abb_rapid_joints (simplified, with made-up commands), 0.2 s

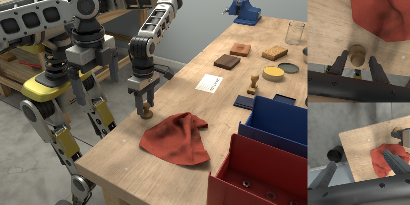R joints 118 49 -99 104 -70 97 -125, 417 -208 214, 0 0 -100, 0 100 0, 110. L joints 96 12 -105 94 -86 71 -99, 420 -24 37, 4 -7 -100, 0 -100 7, 50. Torso joints 412. Camera 850 -600 569, -46 67 -58, 84 55 -3
T_ROB_R: MoveAbsJ [117.5,48.6,-99.0,104.1,-69.6,97.0,-124.5], v10, fine, tool0;
T_ROB_R: g_MoveTo 110.0;
T_ROB_L: MoveAbsJ [96.4,11.8,-105.1,93.7,-86.3,71.3,-99.2], v10, fine, tool0;
T_ROB_L: g_MoveTo 49.9;
Set_torso [411.5];

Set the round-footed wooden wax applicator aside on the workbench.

T_ROB_L: MoveAbsJ [96.3,11.7,-105.3,93.6,-86.6,71.1,-99.0], v20, fine, tool0;
